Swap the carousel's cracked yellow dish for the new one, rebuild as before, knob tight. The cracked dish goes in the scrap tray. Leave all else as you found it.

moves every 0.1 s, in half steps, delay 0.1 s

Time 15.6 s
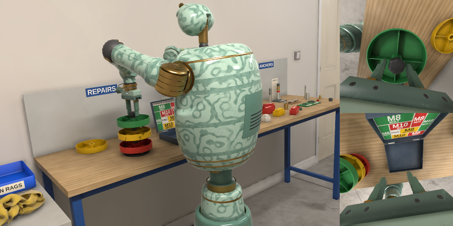C512 R501565683500600500577500564056e570514705 L448582645501600501433500575052e443499577

L500502497500616500500
L499502499500622500500
L500502497500622500500
L500500497501622501500
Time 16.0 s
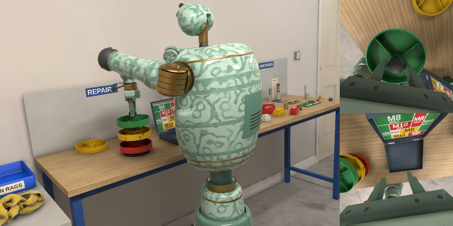C512 R501565683500600500577500564056e570514705 L448582645501600500517499599052e438507575

L499500499501622501500
L499502499500620500500e492530497
L499502499499620501500
L499500499501622501500
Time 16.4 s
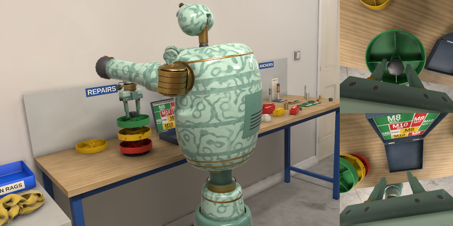C512 R501565683500600500577500564056e570514705 L448582644501600500587499549052e435515574

L500500497500622500500
L500500497500622500500
L500500500501620501500
L500500500501622501500
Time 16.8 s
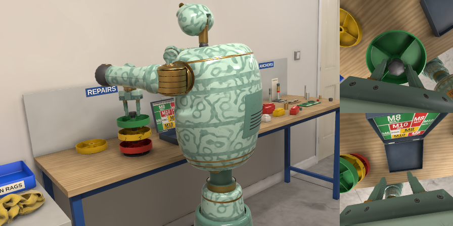C512 R501565683500600500577500564056e570514705 L448582644501600500593499462052e434523573

L501500499501622501500
L501500499500622500500
L500500500499620501500
L500500500501622501500
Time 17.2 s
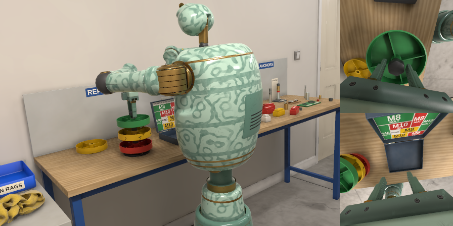C512 R501565683500600500577500564056e570514705 L448582644501600500529500404052e434530573

L501500499501622501500
L501500499501622501500
L501498499500622500500
L500498500500612500460
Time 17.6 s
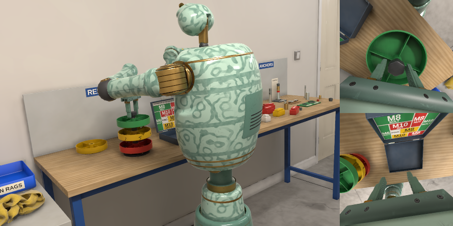C512 R501565683500600500577500564056e570514705 L448582644500600501443501418052e435537573

L500500500501572501460
L500500500501522501490
L500500500500456500490
L500500500500404500490
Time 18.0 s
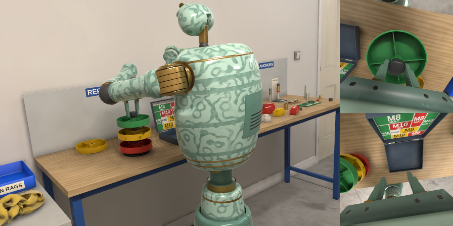C512 R501565683500600500577500564056e570514705 L448582644500600501416501445040e435541573

L501500499500382500500e493474496
L501498499499378499500
L501498499499378499500
L501498499500378500500
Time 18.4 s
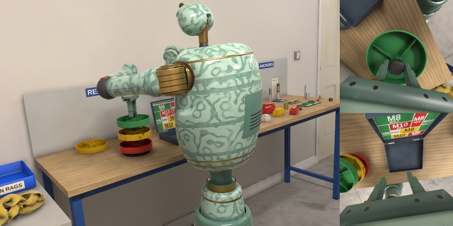C512 R501565683500600500577500564056e570514705 L448582644500600501486501401040e434536573

L501498499499378499500
L501498499499378499500
L501498499499378499500
L501498499499378499500
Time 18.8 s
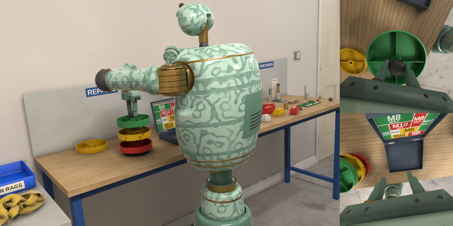C512 R501565683500600500577500564056e570514705 L448582644500600500569500428040e434528573

L501498499499378499500
L501496499499378499500
L501496499499376499500
L501496499500376497500
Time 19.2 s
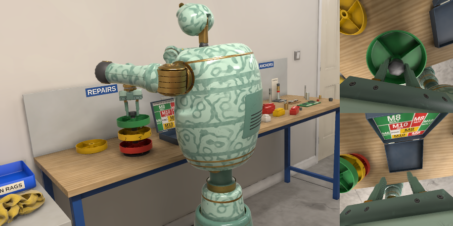C512 R501565683500600500577500564056e570514705 L448582644500600500600500509040e434520573

L501496499500378497500
L501496499500378497500
L501496499501378499500
L503496500501378499500
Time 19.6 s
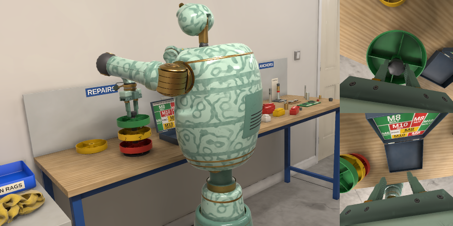C512 R501565683500600500577500564056e570514705 L448582644501600500555500584040e436512574

L503496500501378499500
L503496500501378499500
L501496499501378499500
L501496499500386500500e525460509
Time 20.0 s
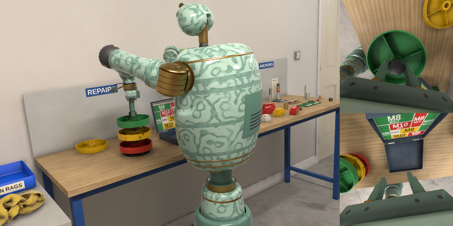C512 R501565683500600500577500564056e570514705 L448582644501600500468500595040e440504575

L500496500500428500500
hold
hold
hold
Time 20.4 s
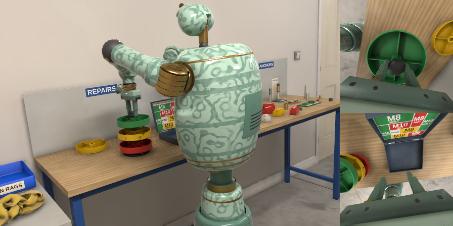C512 R501565683500600500577500564056e570514705 L448582644501600501432500573040e443499577

L501496499501502501512
L501496499501510501500
L501498499500550500500
L500500500499596501500
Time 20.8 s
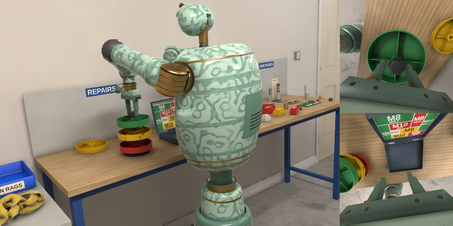C512 R501565683500600500577500564056e570514705 L448582644501600501437500578052e443499576

L499502499500618500500
L500502497500622500500
L500500497500620500500
L501500499501620501500
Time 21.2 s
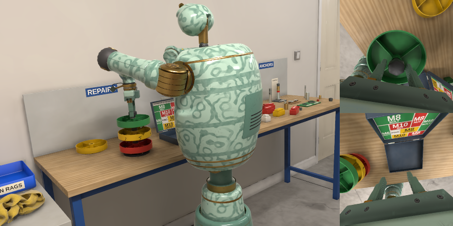C512 R501565683500600500577500564056e570514705 L448582644501600500517499599052e438507574

L500500500501622501500e489532497
L501502499500622500500
L501500499500622500500
L501502499500622500500
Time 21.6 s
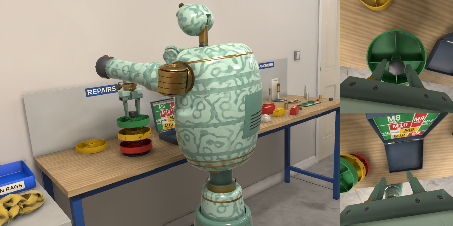C512 R501565683500600500577500564056e570514705 L448582644501600500587499549052e435514573

L500500500501622501500
L500500500501622501500
L501500499500622503500
L501500499499620501500
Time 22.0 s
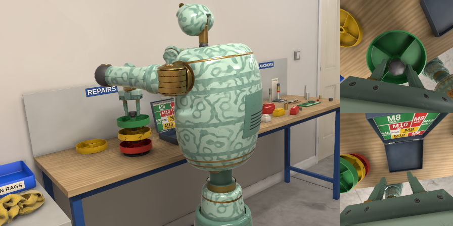C512 R501565683500600500577500564056e570514705 L448582644501600500593499462052e434523573

L500500500500620500500
L500500500500622500500
L501500499501622501500
L501498499501622501500
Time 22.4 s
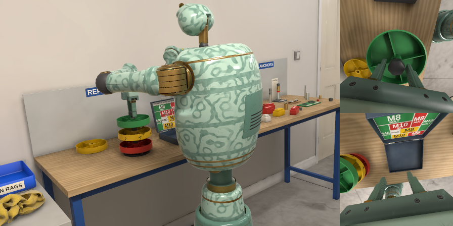C512 R501565683500600500577500564056e570514705 L448582644500600500529500404052e434530573

L500498500501622501500
L500500500500622500500
L501500499500622500500
L501500499501612501460
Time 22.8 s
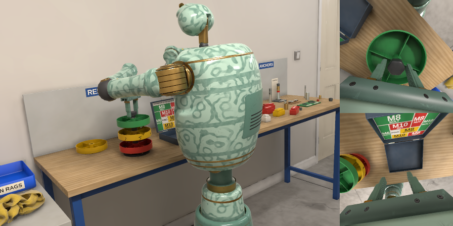C512 R501565683500600500577500564056e570514705 L448582644500600501452501412052e434537573

L500500500501572501460
L500500500500520500490
L500500500500456500490
L499500499500406500490
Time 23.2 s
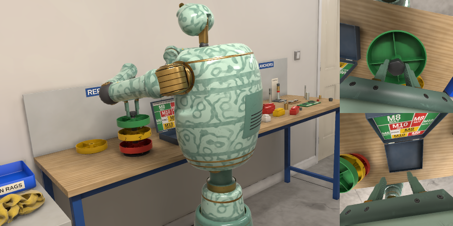C512 R501565683500600500577500564056e570514705 L448582644501600501417501445040e436541573

L499500499500382500500
L499498499499376499500
L499498499499376499500e496466498
L499498499499378499500
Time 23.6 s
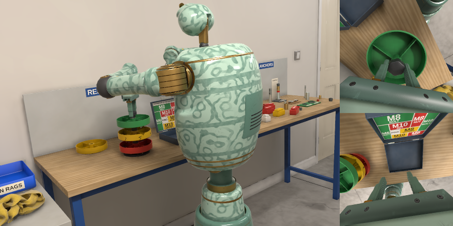C512 R501565683500600500577500564056e570514705 L448582644500600501487501401040e434535573

L499498499499378501500
L500498497497378500500
L500498497499376499500
L500498497499378499500
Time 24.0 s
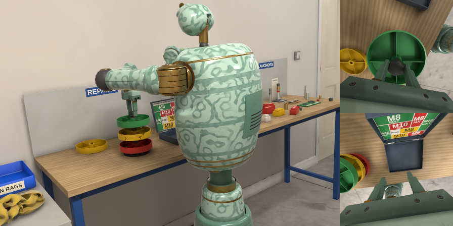C512 R501565683500600500577500564056e570514705 L448582644500600501569501428040e433527573

L500496497499378499500
L500496497499378499500
L500496497499378499500
L501496499500376497500
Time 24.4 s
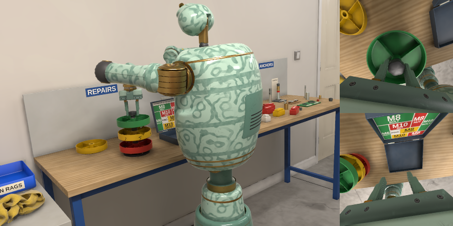C512 R501565683500600500577500564056e570514705 L448582644500600500600500509040e434519573

L501496499500378497500
L501496499500378497500
L501496499500378497500
L501494499501376499500
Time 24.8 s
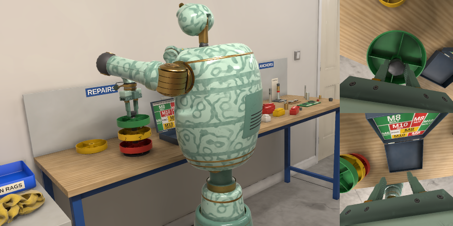C512 R501565683500600500577500564056e570514705 L448582644500600500555500584040e436512574

L501494499501378499500
L501494499501378499500
L501494499501378499500
L501494499500386500500
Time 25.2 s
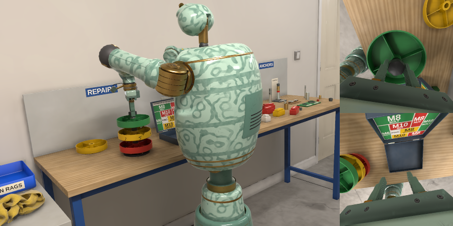C512 R501565683500600500577500564056e570514705 L448582644501600500468500595040e440504575

L501494499501428501500
L501494499501472501500
hold
hold
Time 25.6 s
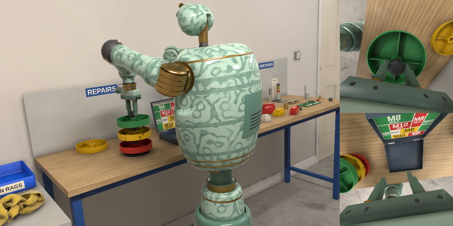C512 R501565683500600500577500564056e570514705 L448582644501600501431500573040e443499576

L501498499500500500500
hold
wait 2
L501496499500502500512
L501496499500512500500
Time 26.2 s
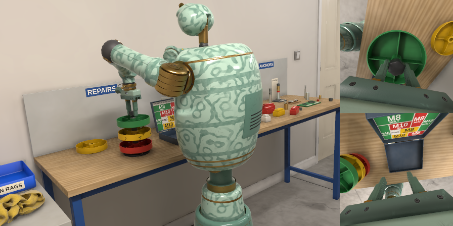C512 R501565683500600500577500564056e570514705 L448582644501600501431500572040e443500576

L500498500501552501500
L500500500501596501500
L500500500500618500500
L501500499499620501500
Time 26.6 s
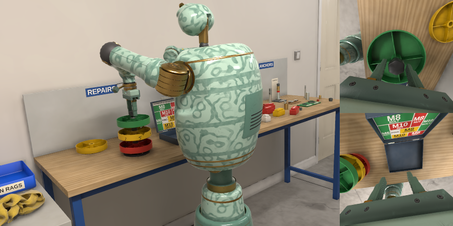C512 R501565683500600500577500564056e570514705 L448582644501600501462499593052e440503575

L501500499501620501500
L501500499501622501500
L499502499500620500500
L500502500500622500500
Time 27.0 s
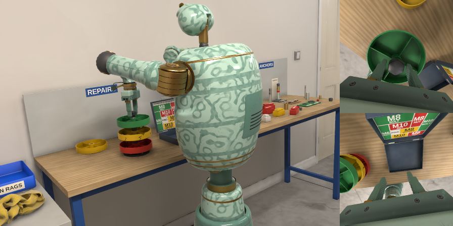C512 R501565683500600500577500564056e570514705 L448582644501600501548499588052e436512573

L501500499500622500500
L501500499501622501500
L500500497501622501500
L501500499500620500500
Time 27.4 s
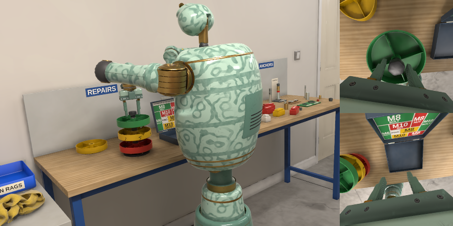C512 R501565683500600500577500564056e570514705 L448582644501600500599499517052e434520573

L500500500499622501500
L500500500500622503500
L501500499501622501500
L501500499500622500500
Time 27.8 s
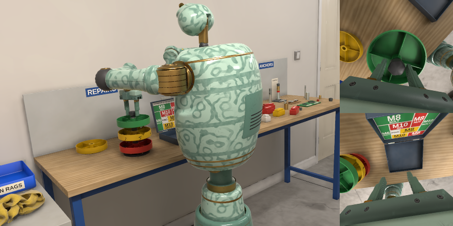C512 R501565683500600500577500564056e570514705 L448582644500600500575500434052e434528573

L500500500500620500500
L501500501501620501500
L501500499501622501500
L501498499500622500500
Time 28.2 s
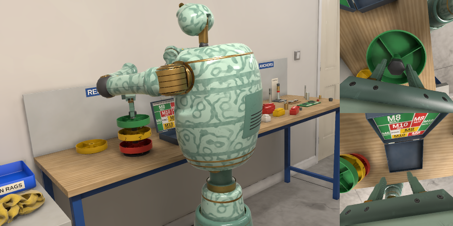C512 R501565683500600500577500564056e570514705 L448582644500600501496501400052e434535573

L500498500500622500500
L500500500501614501460
L501500499501572501460
L501500499500520500460
